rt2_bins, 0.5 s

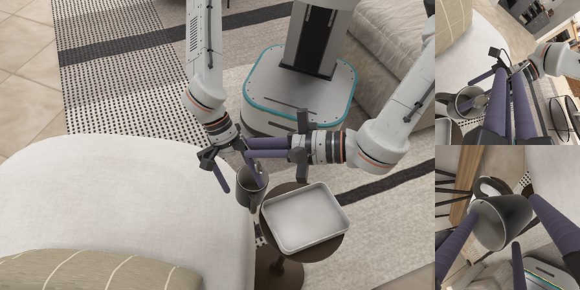R 837 19 631, 20 55 -81, 68 -67 -29, 93. L 850 24 785, 17 -92 -34, -44 -38 81, 13. Camera 1252 132 1351, -54 -25 -80, -42 91 0

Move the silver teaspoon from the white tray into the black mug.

0 128 128 128 128 128 128 99 128 128 109 128 128 128 232
